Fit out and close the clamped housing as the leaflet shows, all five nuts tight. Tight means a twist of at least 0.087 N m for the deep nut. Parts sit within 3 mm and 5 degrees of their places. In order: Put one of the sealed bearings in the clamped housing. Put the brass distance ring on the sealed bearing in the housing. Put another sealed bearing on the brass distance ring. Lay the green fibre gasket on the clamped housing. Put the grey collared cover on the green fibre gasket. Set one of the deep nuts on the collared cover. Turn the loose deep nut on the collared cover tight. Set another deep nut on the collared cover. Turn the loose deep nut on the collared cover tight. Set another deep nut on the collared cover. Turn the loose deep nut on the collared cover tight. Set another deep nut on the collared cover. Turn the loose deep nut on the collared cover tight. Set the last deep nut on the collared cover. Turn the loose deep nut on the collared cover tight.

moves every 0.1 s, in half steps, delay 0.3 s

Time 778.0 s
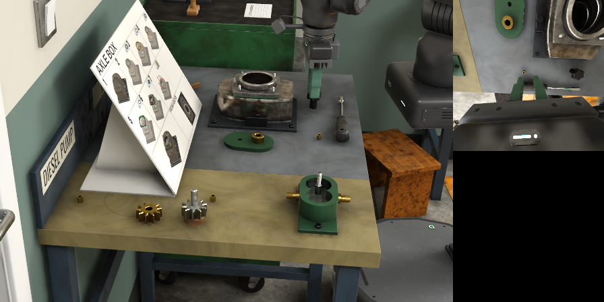C529 R553671605500600501487499599021e609548642

R502522502
R502508502
hold
hold
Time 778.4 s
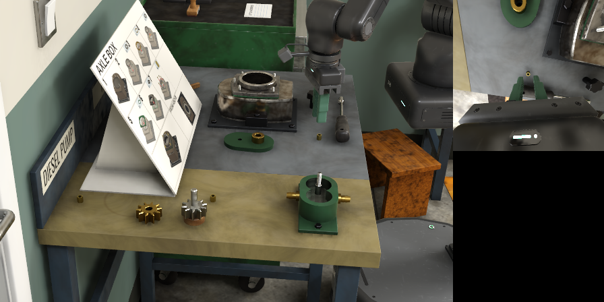C529 R555681604500600500482500598021e605552636

R500498502
hold
R500506502
R500520502
R502532502
R502536502
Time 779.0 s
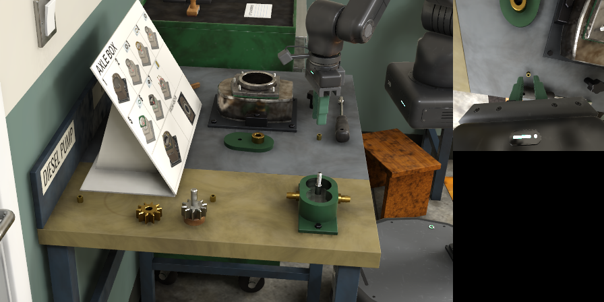C529 R555682603500600500482500598021e605553636

R500534502
R500526502
R500516502500498500479
hold
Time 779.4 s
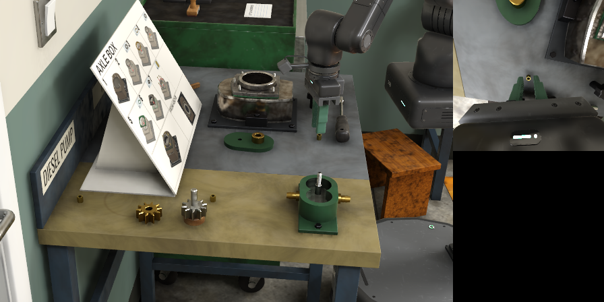C529 R555689603500600500482500598021e601556632

hold
hold
hold
R502498502
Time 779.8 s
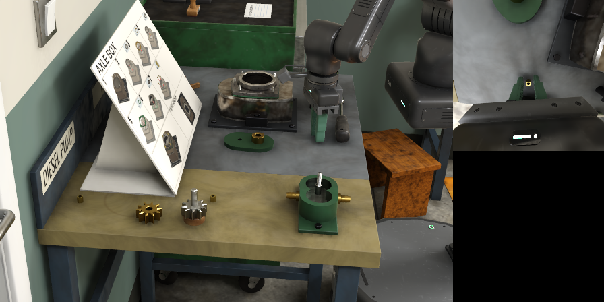C529 R555692603500600500481500598019e600558631

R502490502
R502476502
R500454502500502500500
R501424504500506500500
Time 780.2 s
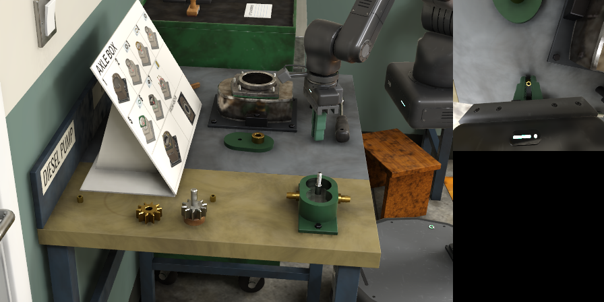C529 R555692603500600500481500598009e601557631

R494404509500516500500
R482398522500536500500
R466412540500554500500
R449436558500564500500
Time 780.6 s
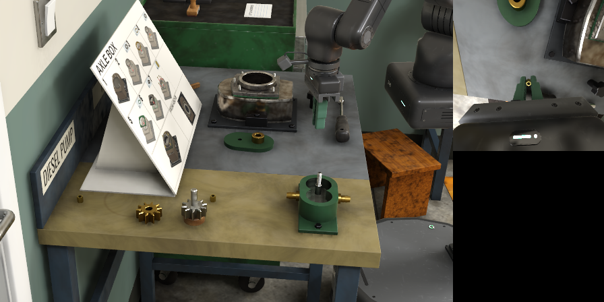C529 R554677604500600500487500599010e607550639

R435464571502566500500
R427484579502564500500
R423496582500564502500
R425500581500566502500
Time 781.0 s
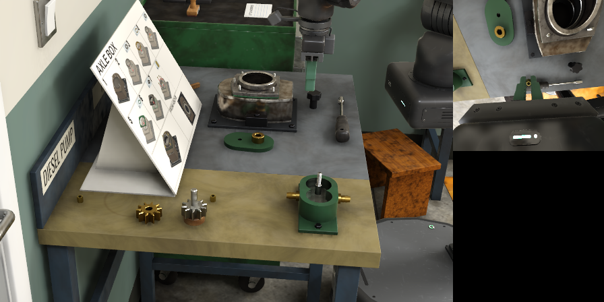C529 R543662616501600500533500595009e607546649

R427500579500564500500
R428500576500556500500
R435502571500542502500
R447504558502524502500
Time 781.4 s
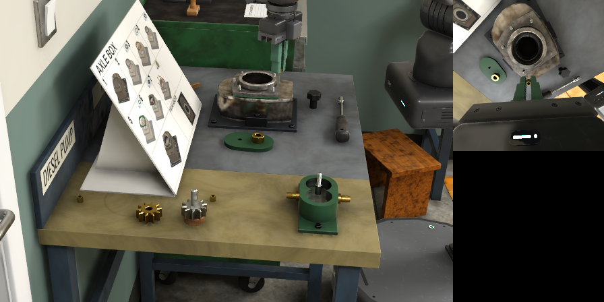C529 R528662631501600500570500572009e598549655

R462508545
R475510528
R487508515
R497506507
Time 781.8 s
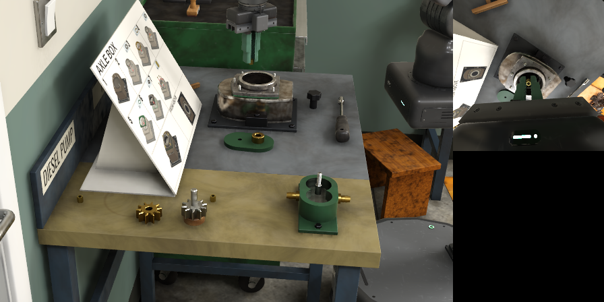C529 R515663645501600500586499550009e589552659

R501504504
hold
hold
R502498500
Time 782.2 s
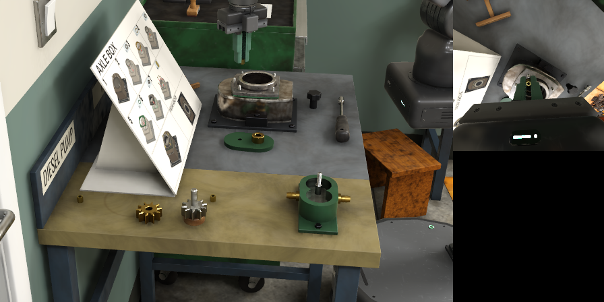C529 R512665648500600500586500551009e587553659

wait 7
R502508502
R502520502
R502524500
R502520500
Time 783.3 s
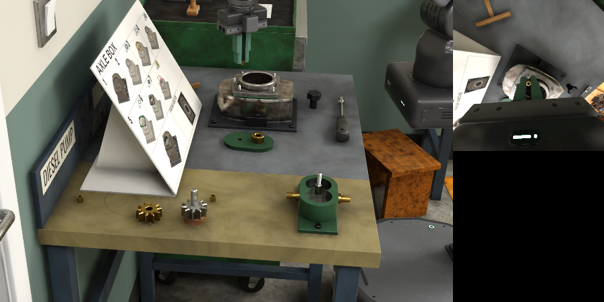C529 R512665648500600500586500551009e587554659

R502514502
R502512502
hold
hold
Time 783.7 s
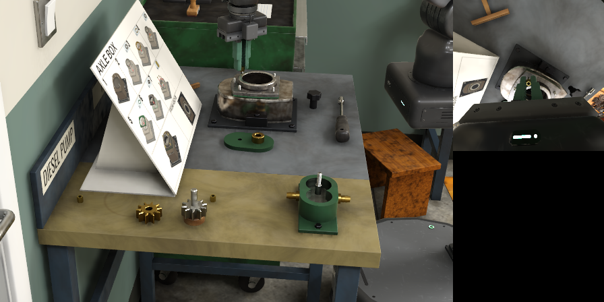C529 R512670648500600500586499551009e585555658

hold
R500500502500500500510
R500500502500500500504
hold
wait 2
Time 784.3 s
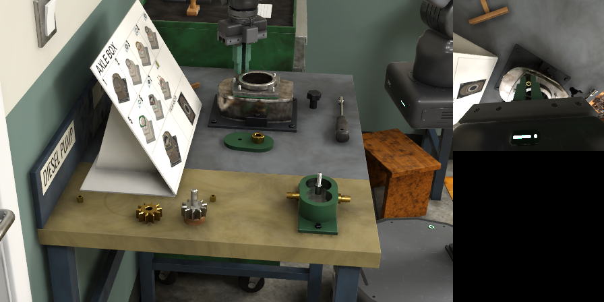C529 R512671648500600500586500551009e584556658

R502498502
hold
hold
R504498501
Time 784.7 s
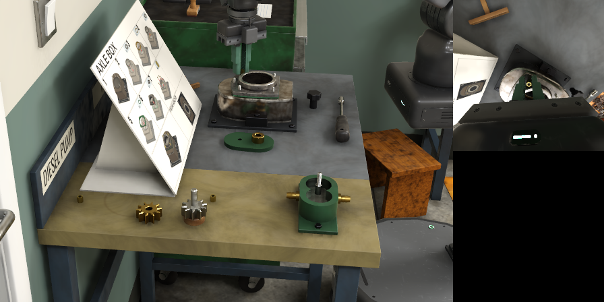C529 R512672648500600500586500551013e584556658

R509498504
R509498512
R503498524
R493498524
R484498510
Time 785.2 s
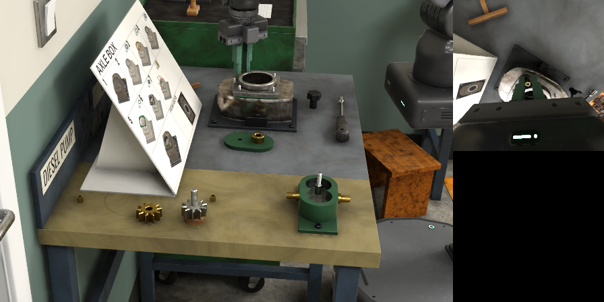C529 R512672648500600500586500551015e585555659

R485498489500500500500
R503500477
R519500484
R527498494
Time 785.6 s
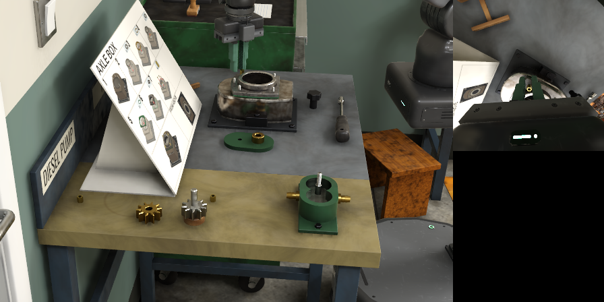C529 R509671650500600500586500550013e583557659

R520498506
R505500523
R495500524
R483500508
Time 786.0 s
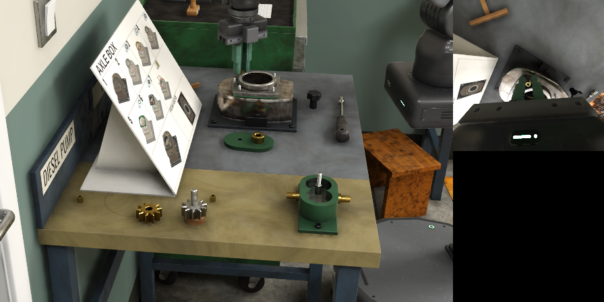C529 R512671649499600500586501551015e585555659

R483498489
R502500479
R519498484
R527498494
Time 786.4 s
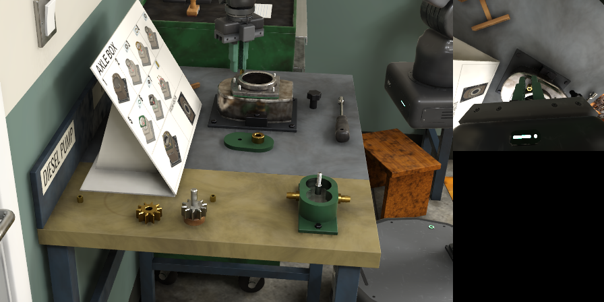C529 R509671650500600500586500550013e583557659

R526498505
R505498523
R495500524
R483500508
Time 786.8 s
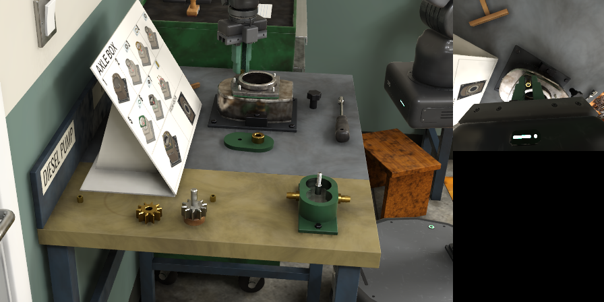C529 R512671649499600500586501551015e585555659

R483498487
R504500479
R519498486
R527498494
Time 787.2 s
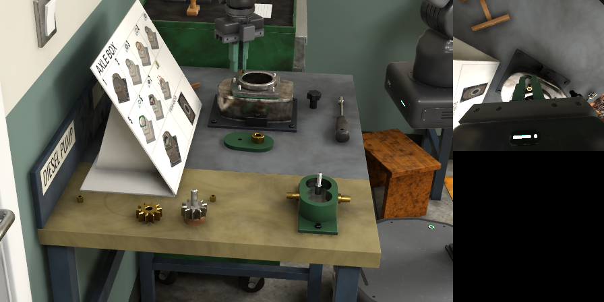C529 R509671650500600500586500551013e583557659

R523498503
R505500523
R493500526
R484500510
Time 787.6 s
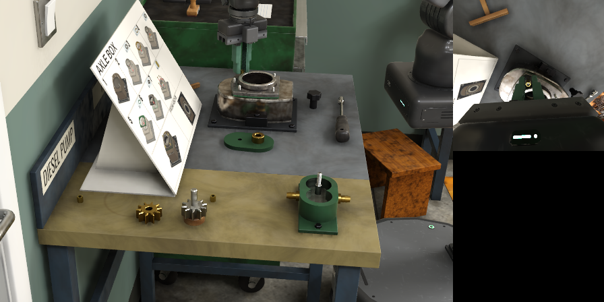C529 R512671648499600500586501551015e585555658

R485498487
R503498477
R519498486
R527498494
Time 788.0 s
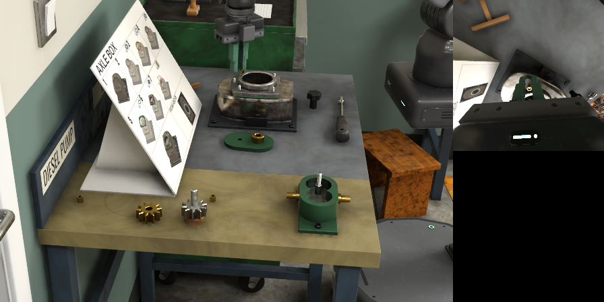C529 R509671650500600500586500551013e583557659

R522498506
R505500523
R493500524
R483500508
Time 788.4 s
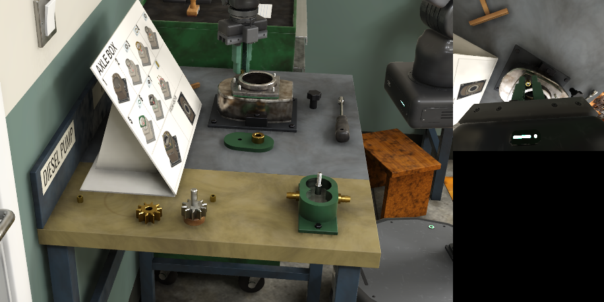C529 R512671648499600500586501551015e585555659

R485498489
R504500479
R519498486
R527498492
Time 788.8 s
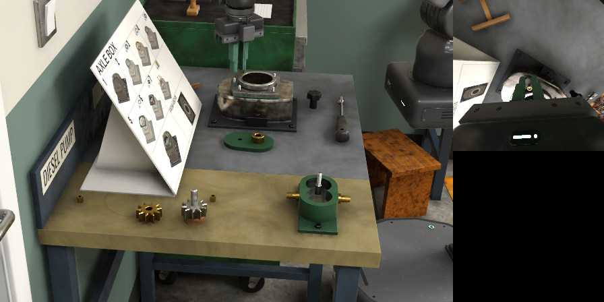C529 R509671649500600500586500551013e583557659

R520498506
R503500526
R493500524
R483500508
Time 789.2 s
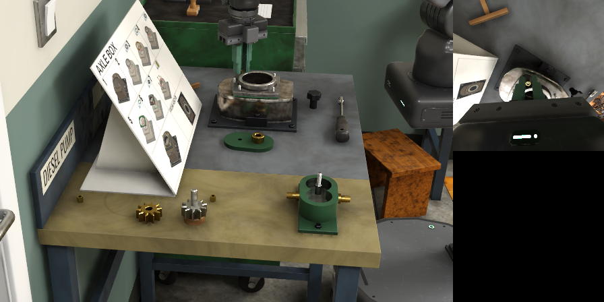C529 R512671649499600500586501551015e585555659

R485498489
R504498479
R519498484
R527498494
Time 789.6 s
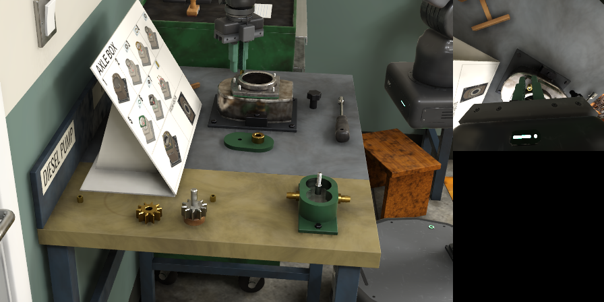C529 R509672649500600500586500551013e583557659

R522498506
R505498523
R493500524
R484500510
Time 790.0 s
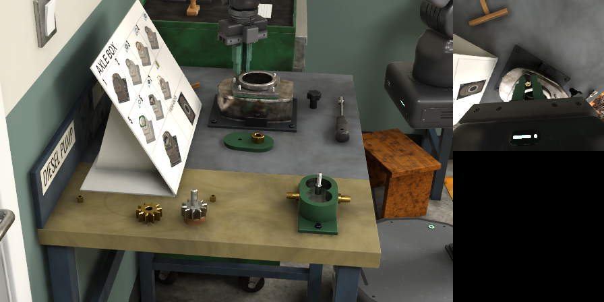C529 R512671648499600500586501551015e585555659

R485498489
R503498477
R515498485
R517498494
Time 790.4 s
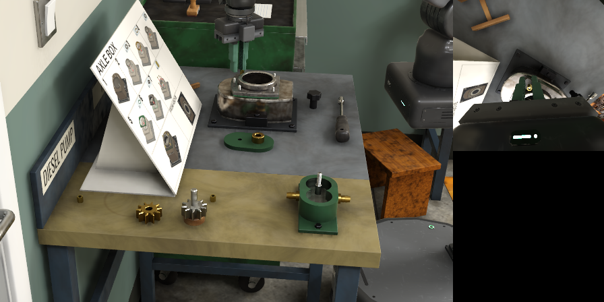C529 R509671650500600500586500551013e583557659

R510498500
hold
hold
hold
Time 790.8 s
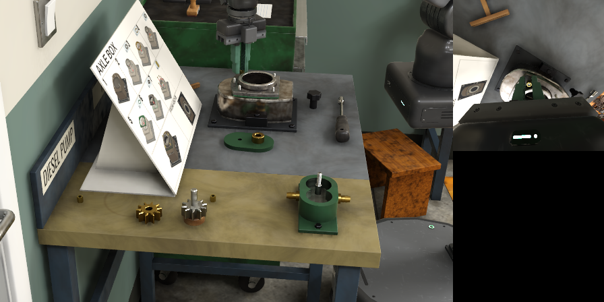C529 R511671648500600500586500551013e584556658

hold
R508498500500486500500
R513498501500474500500
R503498514500470500500
R494500522500468498500
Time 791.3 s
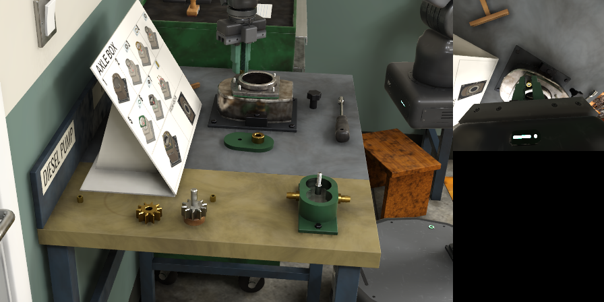C529 R512671649500600500584500554013e584556658

R486500509500472498500
R481500490500480500500
R497498478502490500500
R517498482
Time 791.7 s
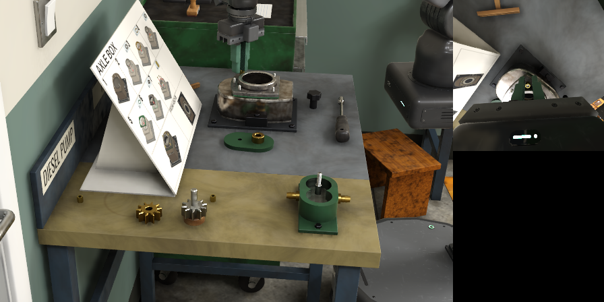C529 R510671650500600499570500571013e583556659

R526498497
R528498506
R508496519498500500500
R491500526
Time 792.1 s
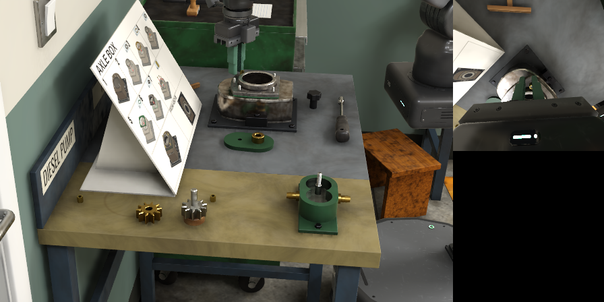C529 R511672648500600501567499574013e584556658

R484500512
R484500493
R498498480
R517498484
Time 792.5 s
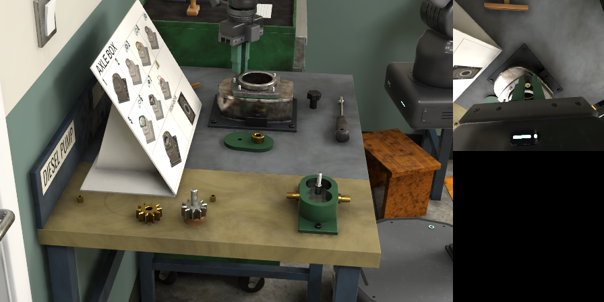C529 R510672650500600500567501575013e583556659

R526498497
R528498506
R508496519
R491498526
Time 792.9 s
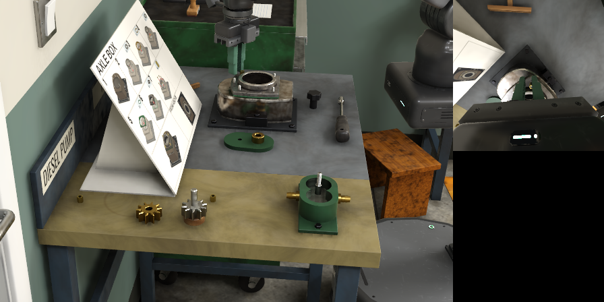C529 R511672648500600500567500575013e584556658

R482498512
R484500493
R500500482
R519498484
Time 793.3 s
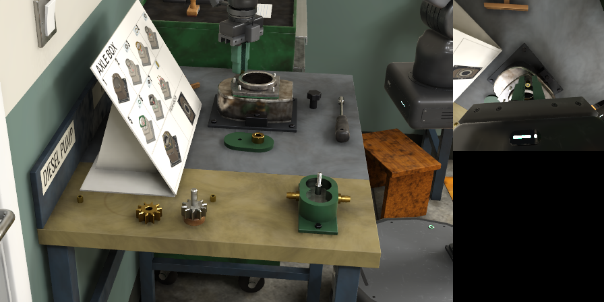C529 R510671650500600500567500575013e583556659

R526496497
R524496505
R504498520
R491500526
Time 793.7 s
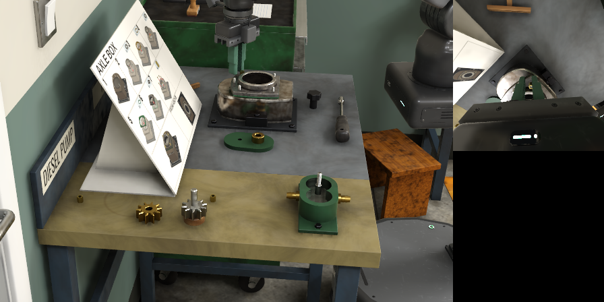C529 R510672648500600500567500575013e584556658

R482500514
R482500494
R500500480
R519498484
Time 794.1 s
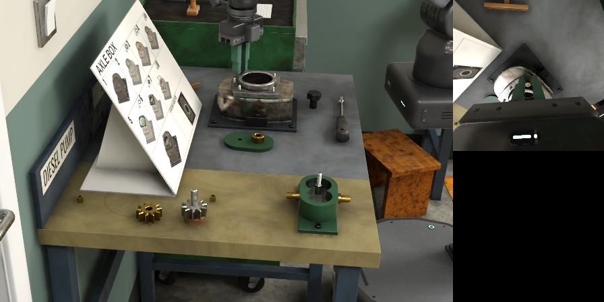C529 R510671650500600500567501575013e583556659

R526496499
R528498506
R506498517
R491500526
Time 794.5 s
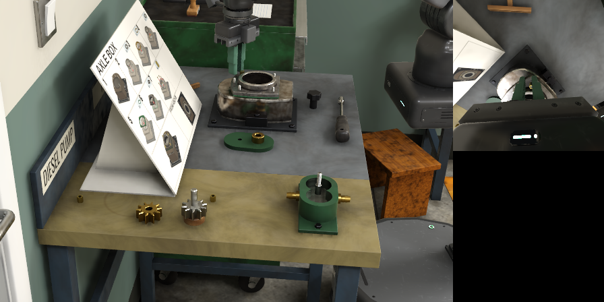C529 R510672648499600500567500575013e584556658

R484500514
R484500493
R498498480
R517498484
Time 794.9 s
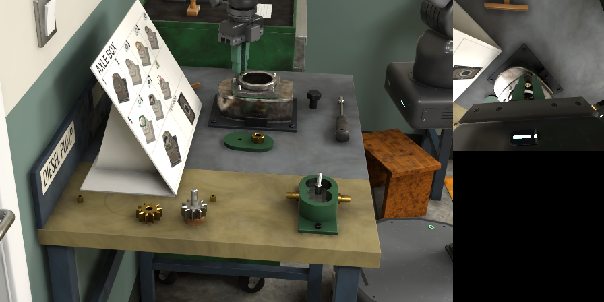C529 R510671650500600500567501575013e583556659

R526498497
R528498506
R506496519
R491498526
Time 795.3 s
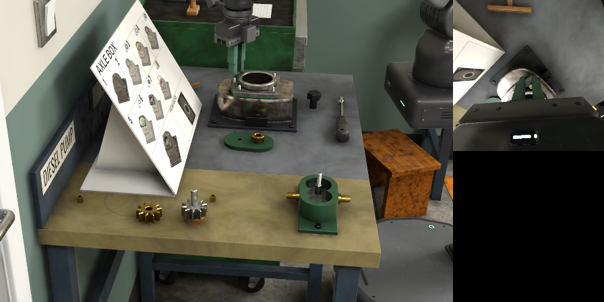C529 R510672648499600500567500575013e584556658

R484500512
R484500493
R498498482
R517498484
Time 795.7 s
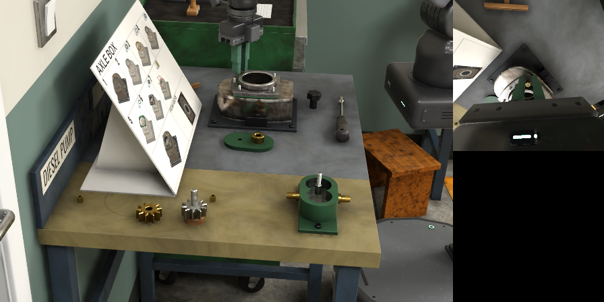C529 R510671650500600500567501575013e583556659

R523498493
R524498497500500498487
hold
hold
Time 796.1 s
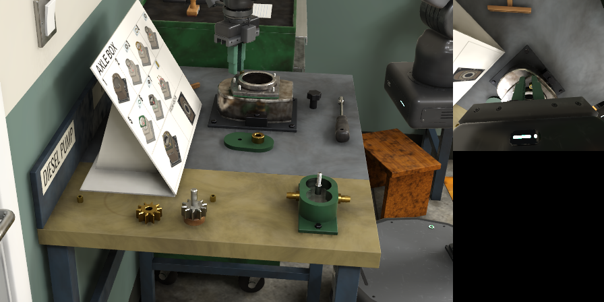C529 R509671648499600500567500575013e584556658

hold
hold
hold
R500500502500502500500
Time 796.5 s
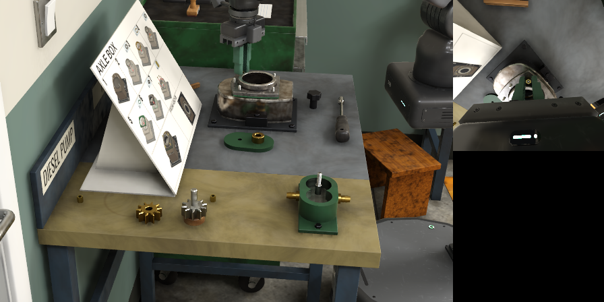C529 R512671647500600500566500575010e584556658

R501500504500516500500
R501500504500532500500
R501500504500536502500
R501500504500534502500
R501500504500532500500
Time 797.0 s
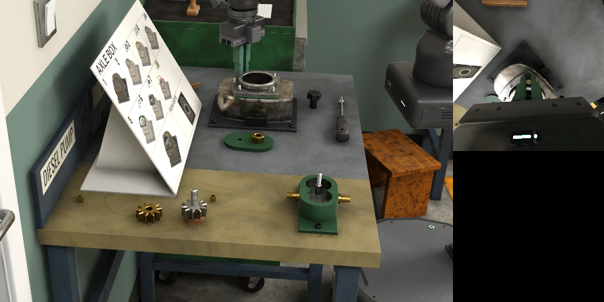C529 R512671647501600500572500569009e584556658

R501500504500530500500
R503500504500528502500
R503500504500524502500
R503500504502514500500
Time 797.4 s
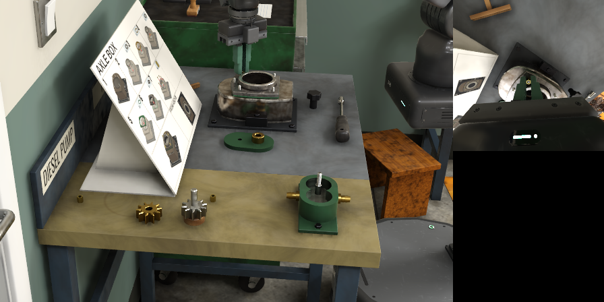C529 R512671647501600499587500550009e584556658

hold
hold
R502500502500502500510
R502500502500502500505
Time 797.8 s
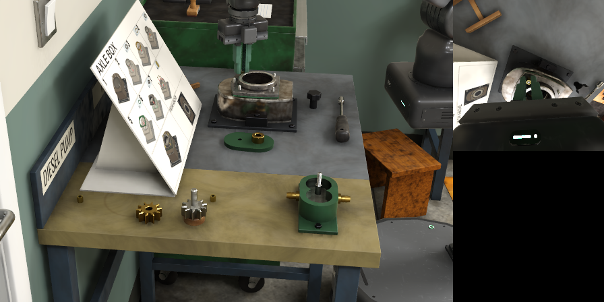C529 R512671648500600500592500538010e584556658

hold
R500500502500500500500
hold
R502498502
R502494502
R502484502
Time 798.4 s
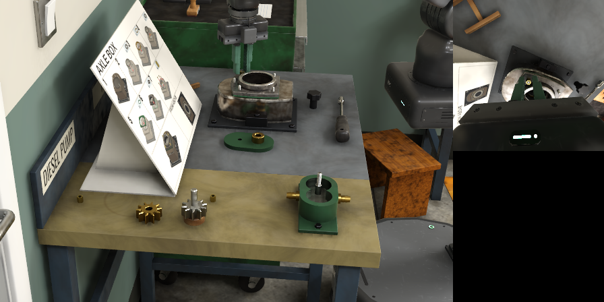C529 R512672648500600500593500538015e584556658

R497470505500500500540
R478460521500500500540
R455458538500500500540
R433474551500500500540
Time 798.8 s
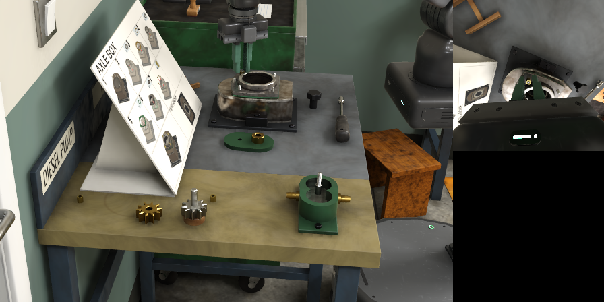C529 R512669648500600500593500538015e586555659

R417490554500500500540
R411500554500500500540
R410500550500500502522
R410498548
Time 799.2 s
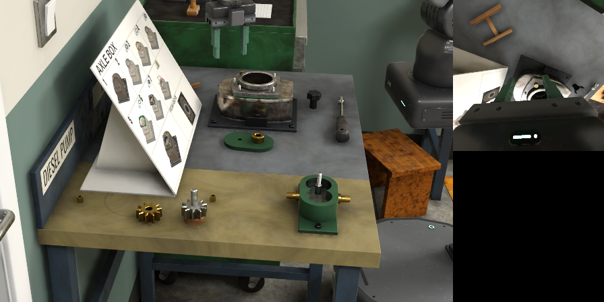C529 R500663657500600500593500538077e578559663

R411498545
R421500541505492503500
R432500537511482506500
R445498530519468510500
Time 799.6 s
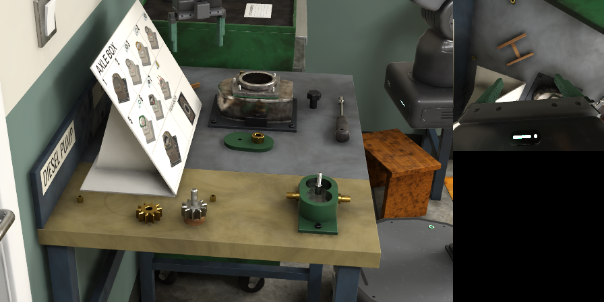C529 R480663667500600500593500538110e564572667

R454498526522458516500
R457498521525454519500
R455502520523454520500
R454508516521454522500
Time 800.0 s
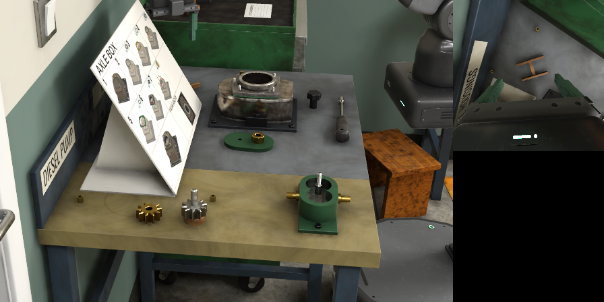C529 R465663675494599509584500554110e558580667

R455512511519454525500
R460518504518454525500
R463524498514454528500
R468530493510454529500
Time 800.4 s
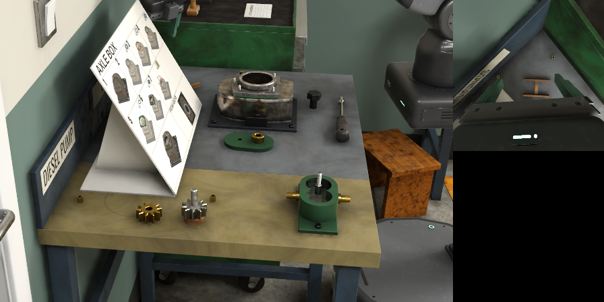C529 R454664679473594520560500580110e558580666

R475532487508456529500
R477540480508460527500
R479546478505468522500
R482544481501482512500
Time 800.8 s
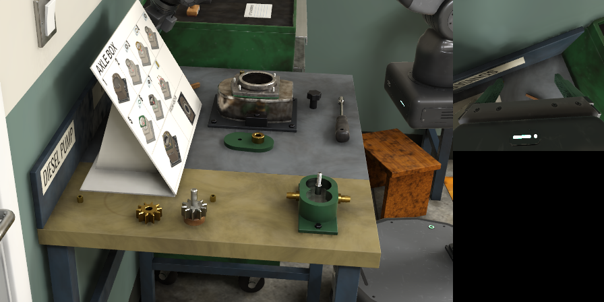C529 R446670678449585515529500596110e558579667

R487536486
R492522491
R497510496
hold
